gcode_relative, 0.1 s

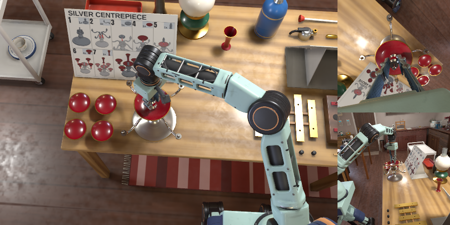R 455 414 215, -2 -1 -100, -80 60 1, 27. Base. Camera -19 340 1381, 35 1 -94, 5 -100 1

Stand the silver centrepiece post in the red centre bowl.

G91 G1 X0.0 Y0.0 Z-1.3 A0.0 B0.0 C0.0 S13.9
